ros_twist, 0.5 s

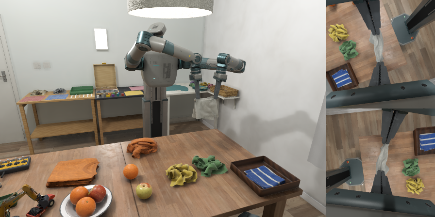R 519 146 354, 3 12 -99, 97 -23 0, 2. L 548 267 352, -3 -12 -99, -97 23 0, 2. Base. Camera 1727 -462 712, -91 27 -32, 28 96 0

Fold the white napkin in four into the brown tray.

right_twist: {linear: {x: 0.001, y: -0.001, z: 0.000}, angular: {x: 0.00, y: 0.00, z: 0.00}}
right_gripper: {position: 0.000}
left_twist: {linear: {x: 0.000, y: 0.000, z: 0.000}, angular: {x: 0.00, y: 0.00, z: 0.00}}
left_gripper: {position: 0.000}
cmd_vel: {linear: {x: 0.000, y: 0.000}, angular: {z: 0.000}}
